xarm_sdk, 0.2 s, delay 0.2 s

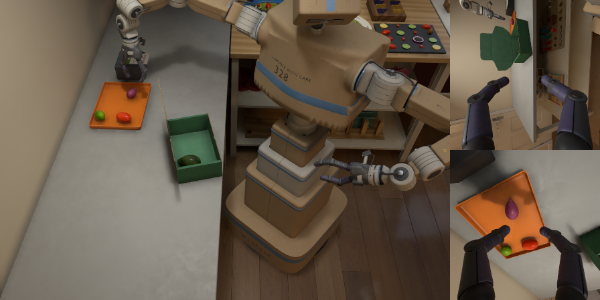R 375 -592 121, 14 8 -99, -25 97 5, 51, tips 0 -34 146, 0 34 147. L 325 271 190, 29 -88 -37, -28 29 -91, 57, tips 0 37 146, 0 -36 147. Base. Camera 1120 588 1219, -48 -44 -76, -67 74 0
right.set_servo_cartesian([374.5, -592.0, 120.7, 177.4, 8.8, -166.1])
right.set_gripper_position(346)
right.move_thumb(0.0, -34.3, 146.0)
right.move_index(0.0, 33.7, 146.6)
left.set_servo_cartesian([325.0, 271.1, 190.2, -112.1, -9.3, -158.1])
left.set_gripper_position(383)
left.move_thumb(0.0, 37.4, 146.3)
left.move_index(0.0, -36.1, 146.7)
base.move(0.0, 0.0, 0.0)

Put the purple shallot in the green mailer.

right.set_servo_cartesian([380.8, -626.8, 118.0, 179.8, 7.9, -160.4])
right.set_gripper_position(344)
right.move_thumb(0.0, -33.7, 145.5)
right.move_index(0.0, 33.7, 146.7)
left.set_servo_cartesian([325.0, 270.9, 190.1, -112.1, -9.3, -158.2])
left.set_gripper_position(386)
left.move_thumb(0.0, 37.2, 146.3)
left.move_index(0.0, -36.4, 146.8)
